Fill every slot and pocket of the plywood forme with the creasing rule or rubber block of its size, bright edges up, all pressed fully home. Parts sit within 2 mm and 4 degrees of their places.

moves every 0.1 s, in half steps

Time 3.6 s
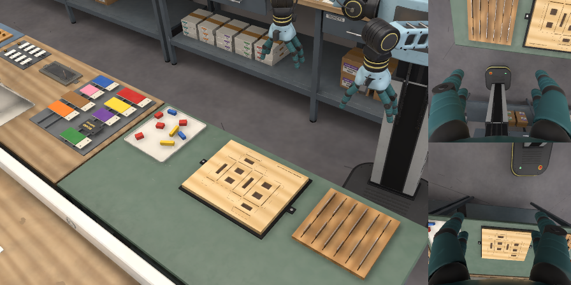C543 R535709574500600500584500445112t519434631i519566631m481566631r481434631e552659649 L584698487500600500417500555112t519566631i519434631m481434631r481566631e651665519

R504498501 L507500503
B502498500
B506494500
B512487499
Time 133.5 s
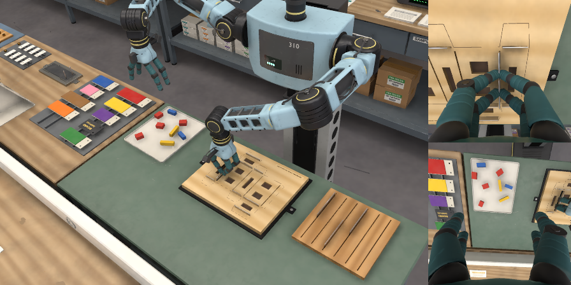C543 R421709558500600500582500443112t519434631i519566631m481566631r481434631e441658632 L481773510502600502424500565000t518505631i519493631m481494631r481506630e546690481

Lt500503500i500497500m500497500r500503500
Lt500504500i500495500m500495500r500504500
Lt500509500i500492500m500491500r500509500
Lt500509500i500493500m500493500r500509500
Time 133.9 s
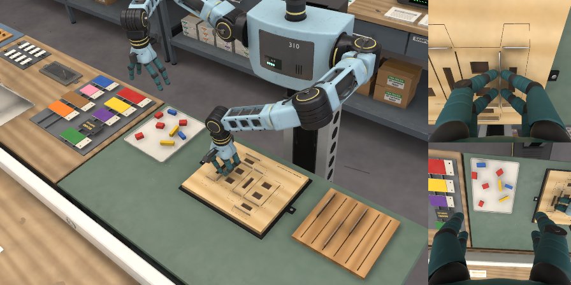C543 R421709558500600500582500443112t519434631i519566631m481566631r481434631e441658632 L481773510502600502424500565006t518511631i519488631m481489631r481511630e546690481

Lt500506500r500505501
Lt500502500i500498500
hold
hold
L502486502499498504500
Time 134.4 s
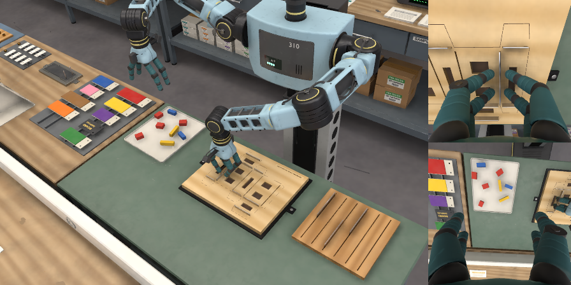C543 R421709558500600500582500443112t519434631i519566631m481566631r481434631e441658632 L481773510502600502424500565017t518516631i519484631m481484631r481516631e546690481

L499472506497496507500
L492474512499496508500
L485486517504498509500
L486502515505500507500
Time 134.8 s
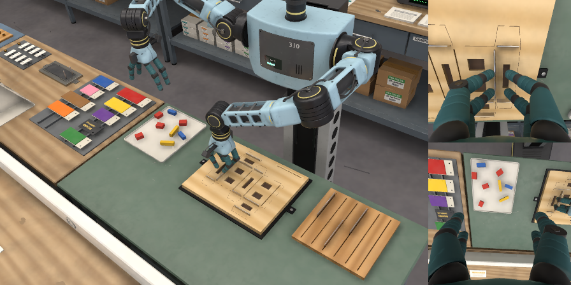C543 R421709559500600500582500443112t519434631i519566631m481566631r481434631e441658632 L479769512497600502423496564017t518516631i519484631m481484631r481516631e547688481

L493510507
L498514502
L502514502
L504510501
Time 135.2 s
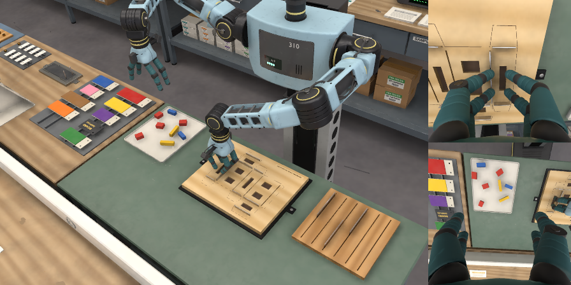C543 R421709558500600500582500443112t519434631i519566631m481566631r481434631e441658632 L478771512496600503423495564016t518516631i519484631m481484631r481516631e546690481

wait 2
Lm500499501
hold
L504502501r500499500
L511490496t500496499i500506499m500505499r500493498
L525476490t500491496i500513495m500512495r500486494
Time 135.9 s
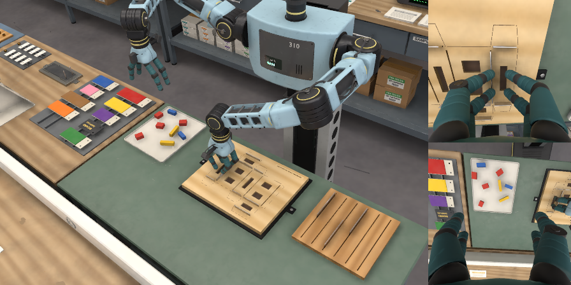C543 R421709558500600500582500443112t519434631i519566631m481566631r481434631e441658632 L478771512496600503423495564014t518516631i519485631m481485631r481515631e546690481

L548468475500500500500t500486494i500520491m500519491r500479490
L573470463t500502501i500497501m500497501r500504501
L595480451500500498500i500491504r500509504
L609490442499500496500
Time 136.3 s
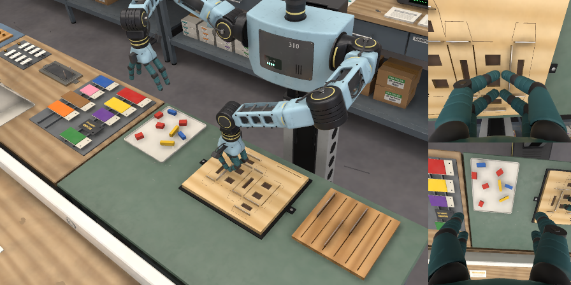C543 R421709558500600500582500443112t519434631i519566631m481566631r481434631e441658632 L489766506495600503423495564005t518512630i519491629m481490629r481510629e557685474

L617496436m500496502e604478455
L619500436e611476462
L621500436499500496500
L621500436
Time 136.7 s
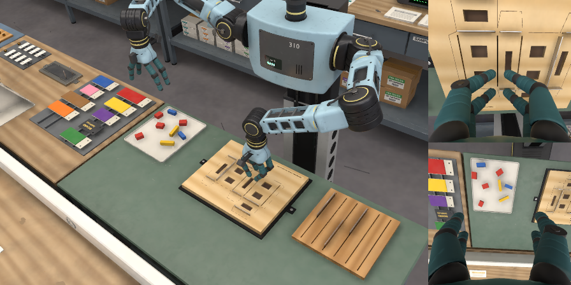C543 R421709558500600500582500443112t519434631i519566631m481566631r481434631e441659633 L509766495496600502423496564012t518514631i519486631m481486631r481514631e576681467

L621500436497500496500
L621500436
L621500436497500496500
L621500436
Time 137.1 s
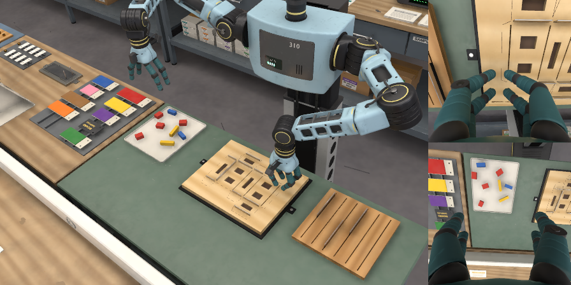C543 R421709558500600500582500443112t519434631i519566631m481566631r481434631e441659633 L529766483497600501423497564012t518514631i519486631m481486631r481514631e599681465

L621500438499500496500
L617500438499500496500
L606500444
L589502454
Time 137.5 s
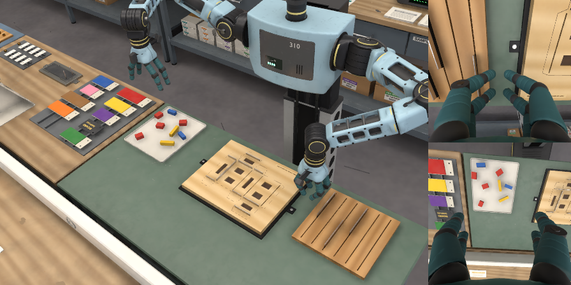C543 R422709558500600500582500443112t519434631i519566631m481566631r481434631e441659632 L549766472498600501423498564012t518514631i519486631m481486631r481514631e622683472

L563506466497500496500
L543510478e532518519
L523508490e514514510
L511504496
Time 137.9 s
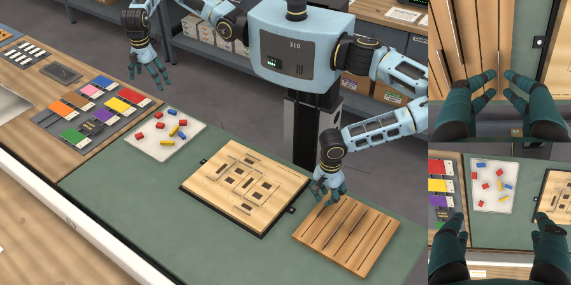C543 R422709558500600500582500443112t519434631i519566631m481566631r481434631e441658632 L558767467499600500423499564012t518514631i519486631m481486631r481514631e630686476

L504500499500500498500
L502500502
hold
hold
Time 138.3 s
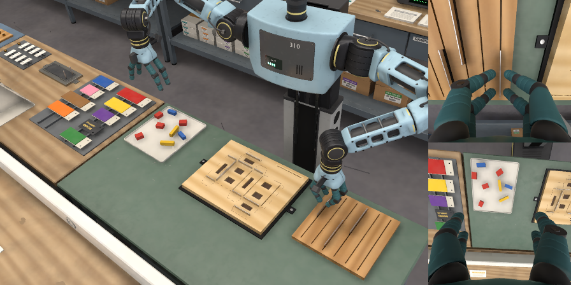C543 R421709558500600500582500443112t519434631i519566631m481566631r481434631e441659632 L558768467500600500423500564012t518514631i519486631m481486631r481514631e630686476

hold
hold
L500500502
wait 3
L500514502
L501528504
L503536504
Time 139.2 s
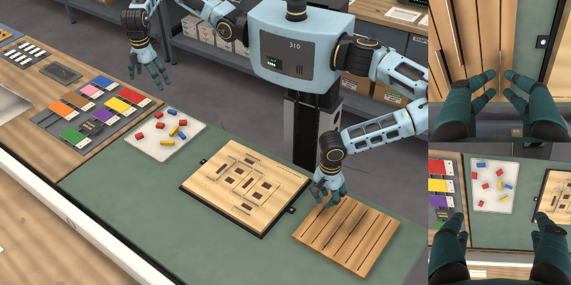C543 R422709558500600500582500443112t519434631i519566631m481566631r481434631e441659632 L558770467500600500423500564012t518514631i519486631m481486631r481514631e629687476

L502532502
L502520502
Re500498500 L500510502e500512500
hold
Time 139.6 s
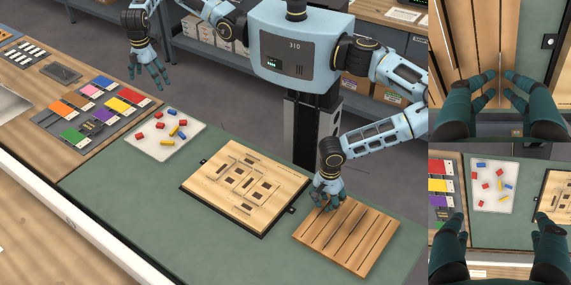C543 R421709558500600500582500443112t519434631i519566631m481566631r481434631e441659632 L558774468500600500423500564012t518514631i519486631m481486631r481514631e628688475

L502500502
hold
Lt500496500i500505500m500505500r500495500
hold
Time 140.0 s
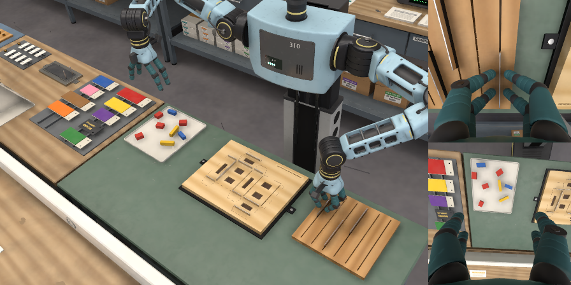C543 R421709558500600500582500443112t519434631i519566631m481566631r481434631e441658632 L558774468500600500423500564011t518514631i519487631m481486631r481514631e628689475

Lt500496500i500505500m500505500r500495500
Lt500496500i500505500m500505500r500495500
Lt500496500i500505500m500505500r500495500
Lt500496500i500505500m500505500r500495500
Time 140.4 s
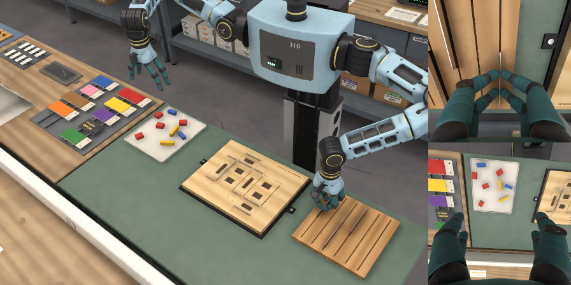C543 R421709558500600500582500443112t519434631i519566631m481566631r481434631e441658632 L558774468500600500423500564000t518509631i519492631m481492631r481508632e628689475

Lt500499500i500501499m500501499r500498499
Lt500492496i500514493m500514493r500486493
Lt500484490i500526483m500526483r500473483
Lt500478486i500534475m500534475r500466475
Li500533476m500533476r500467476
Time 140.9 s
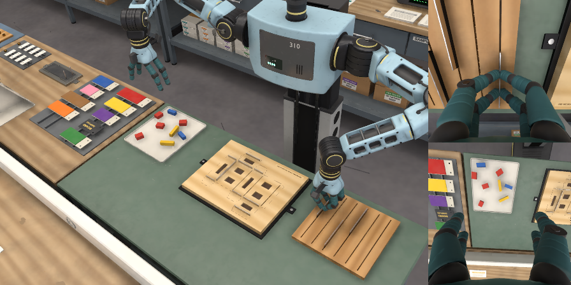C543 R421709558500600500582500443112t519434631i519566631m481566631r481434631e441658632 L558774468500600500423500564000t518506630i519494630m481494630r481506631e628689475

Lt500480488i500532477m500532477
L500496502
L500484502
L500468502
L493458505
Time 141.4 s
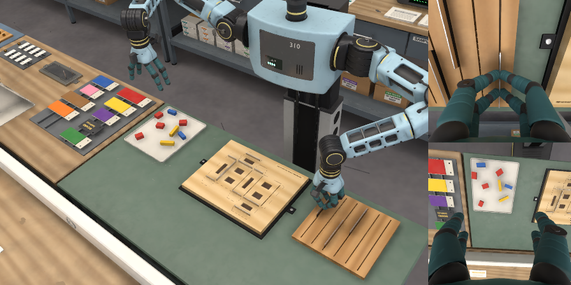C543 R421709558500600500582500443112t519434631i519566631m481566631r481434631e441658632 L558772468500600500423500564000t518506629i519494630m481494630r481506631e629689476

L480458512
L457466522
L437476532502500498500
L416486541
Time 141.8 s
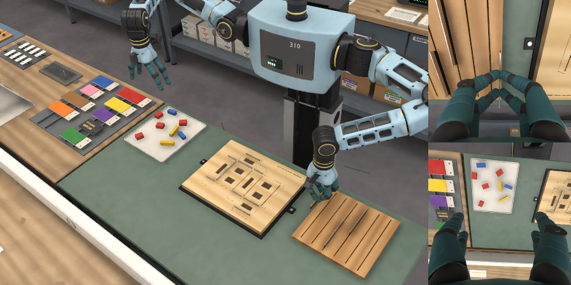C543 R422708558500600500582500443112t519434631i519566631m481566631r481434631e441658632 L552766471500600500423500564000t518506629i519494630m481494630r481506631e624687473

L403492550e395488456
L396496555502500500500e379488461
L394498556504500499500
L392498556
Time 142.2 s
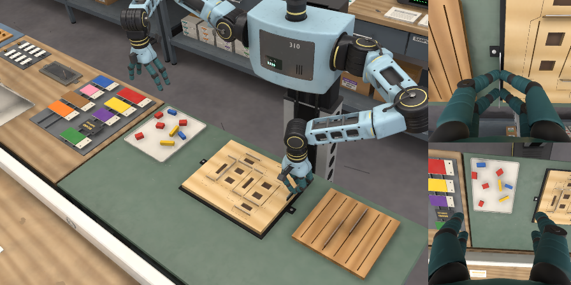C543 R421709558500600500582500443112t519434631i519566631m481566631r481434631e441658632 L536765478502600501423501564000t518506629i519495630m481494630r481506631e604685466

L392500556
L394500554502500500500
L394498554
L394498554
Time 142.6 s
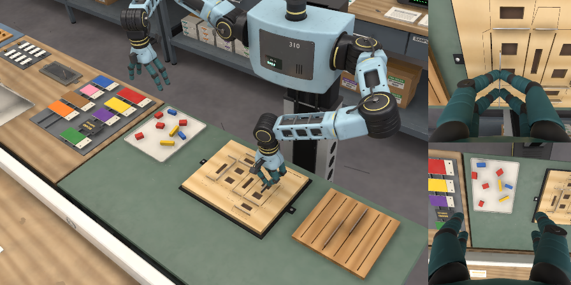C543 R421709558500600500582500443112t519434631i519566631m481566631r481434631e441658632 L515765489504600503423501564000t518506629i519494630m481494630r481506631e582686465

L396498553502500502500
L407498547
L424500540502500502500e422506528
L446506528
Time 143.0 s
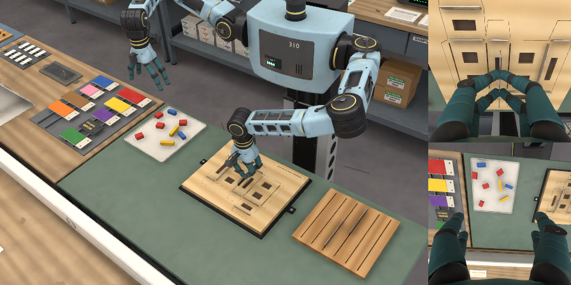C543 R421709558500600500582500443112t519434631i519566631m481566631r481434631e441658632 L498765498504600504423501564000t518506629i519494630m481494630r481506631e565689470

L467512518
L483510509500500502500
hold
Lt500481489
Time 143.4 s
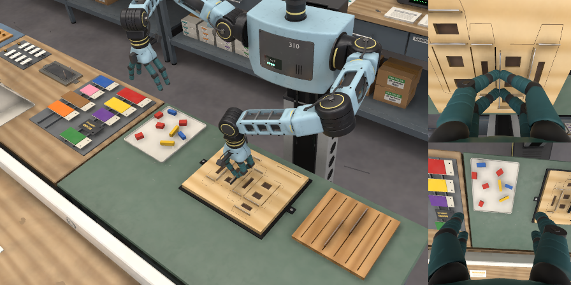C543 R421709558500600500582500443112t519434631i519566631m481566631r481434631e441658632 L493767500504600505423500564000t518506629i519494630m481494630r481506631e560690472

hold
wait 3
L506500499
hold
hold
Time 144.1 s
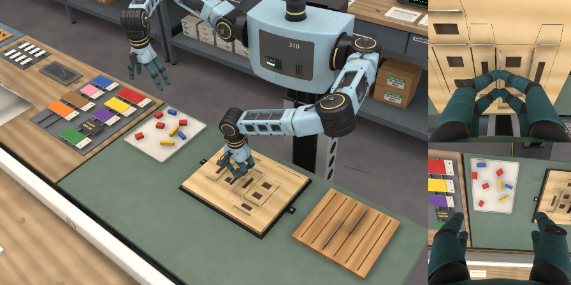C543 R421709558500600500582500443112t519434631i519566631m481566631r481434631e441658632 L493767500504600505423500564000t518506629i519495630m481494630r481506631e560690472

hold
L502498500
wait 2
L506502499
L508506499
L509510496500498500500
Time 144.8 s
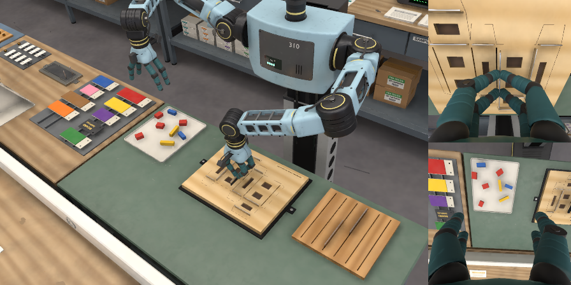C543 R421709558500600500582500443112t519434631i519566631m481566631r481434631e441658632 L493767500504600505423500564000t518506629i519495630m481494630r481506631e560690472

L508512497
L508512497502498500500
L506510497
L506508499
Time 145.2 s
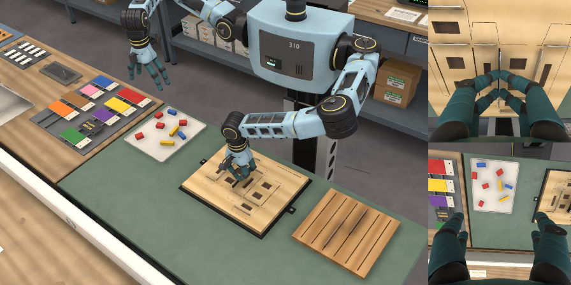C543 R421709558500600500582500443112t519434631i519566631m481566631r481434631e441658632 L494770499504600505423500563000t518506629i519495630m481494630r481506631e561691472

L506504499
L508502497
hold
L502502498
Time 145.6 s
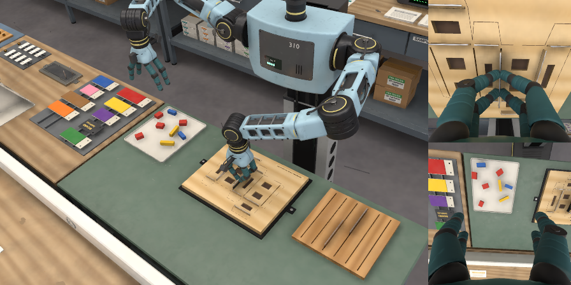C543 R421709558500600500582500443112t519434631i519566631m481566631r481434631e441658632 L495770499504600506423500564000t518506630i519495630m481494630r481506631e561691471

L500502500
L498502502
L498502500
L500502500
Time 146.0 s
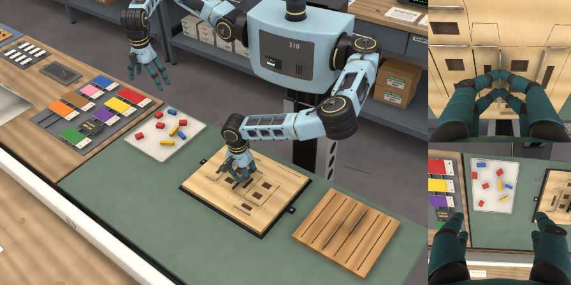C543 R421709558500600500582500443112t519434631i519566631m481566631r481434631e441658632 L494771499504600506423500563000t518506629i519495630m481494630r481506631e561692472

L502504500498500500500
L504504499496500503500
L504508501494500503500
L507508503495500505500
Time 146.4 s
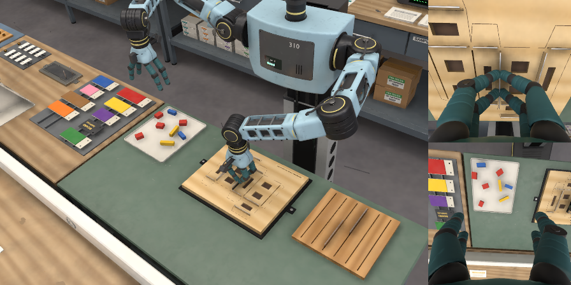C543 R421709559500600500582500443112t519434631i519566631m481566631r481434631e441658632 L494772498503600504423500563000t518506629i519495630m481494630r481506631e561692472

hold
L504502501
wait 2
Lt500489495i500519489m500520489r500480489
L502500500t500499499i500502499m500502499r500498499
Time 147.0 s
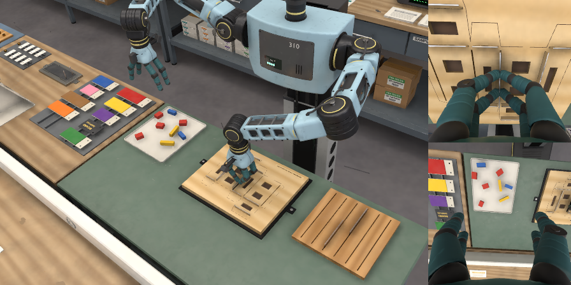C543 R421709558500600500582500443112t519434631i519566631m481566631r481434631e441658632 L494773499502600502423500563000t518506630i519494630m481494630r481506631e561692472

Lt500502500i500498500m500498500r500502500
Lt500504500i500496500m500496500r500504500
Lt500507501i500492500m500492500r500508500
Lt500509501i500491500m500491500r500509500
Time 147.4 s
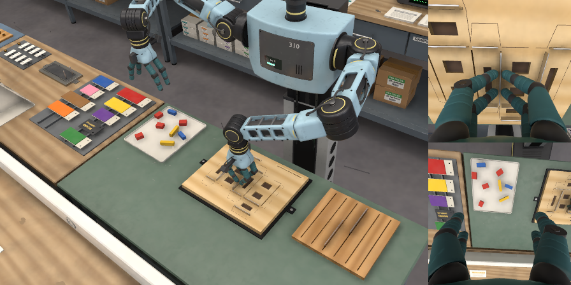C543 R421709558500600500582500443112t519434631i519566631m481566631r481434631e441658632 L494773498502600502423500563008t518512630i519489631m481488631r481512631e561692472

Lt500505501i500494500m500494500r500506500
hold
hold
hold
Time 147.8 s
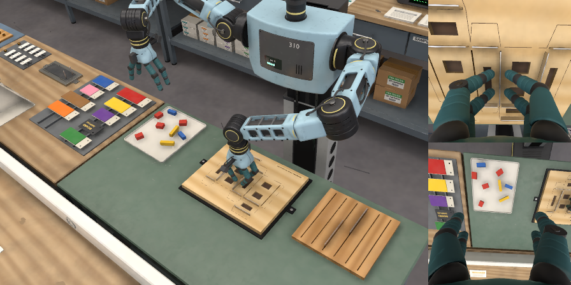C543 R421709558500600500582500443112t519434631i519566631m481566631r481434631e441658632 L494773499502600502423500563016t518516631i519484631m481484631r481516631e561692472

L502484502496502503500
L499472504497502505500
L490474512499502508500
L485486517504500509500
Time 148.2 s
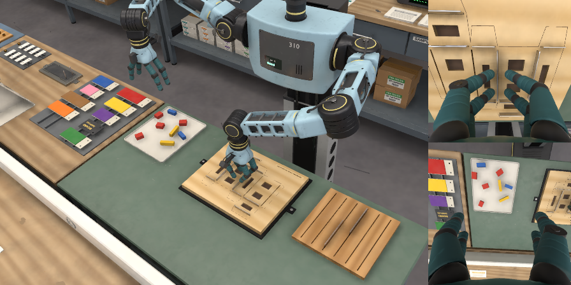C543 R421709558500600500582500443112t519434631i519566631m481566631r481434631e441658632 L493769500499600501423498564016t518516631i519484631m481484631r481516631e561690471

L486502515505500507500
L493510507
L500514502
L502514502
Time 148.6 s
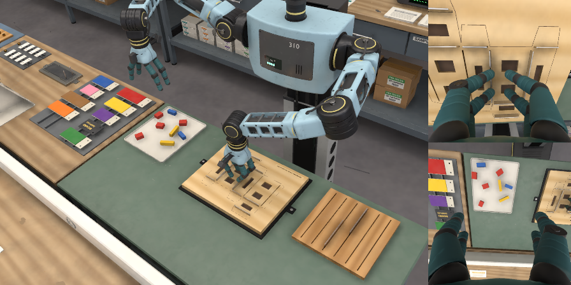C543 R421709558500600500582500443112t519434631i519566631m481566631r481434631e441658632 L491771501496600504423495564016t518516631i519484631m481484631r481516631e561692472

L504510501
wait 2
Li500499501
L502504502
L504502499r500499500
L511490496t500496499i500505499m500505499r500494498
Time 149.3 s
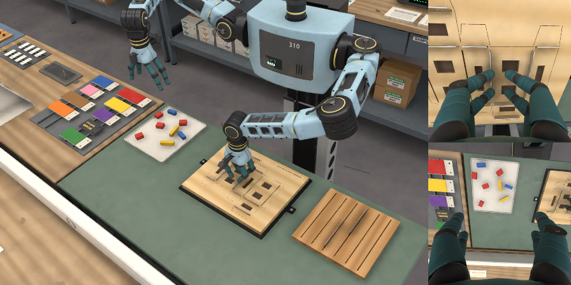C543 R421709558500600500582500443112t519434631i519566631m481566631r481434631e441658632 L491771501496600503423495564015t518516631i519485631m481484631r481516631e561692472

L524476488t500492497i500512496m500512496r500487495
L546468475t500487495i500518492m500518492r500481492
L569470463498500500500t500502501i500497501m500497501r500503501
L591480451
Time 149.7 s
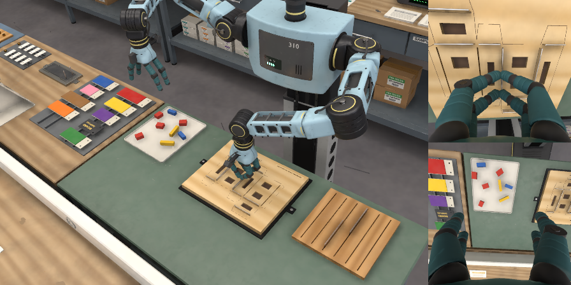C543 R421709558500600500582500443112t519434631i519566631m481566631r481434631e441658632 L498767497496600503423495564000t518508628i519495627m481493628r481506628e568689468

L606490443500500498500
L613498437499500496500m500496502
L616500434r500502501e618488489
Re498500498 L616500434e618486499
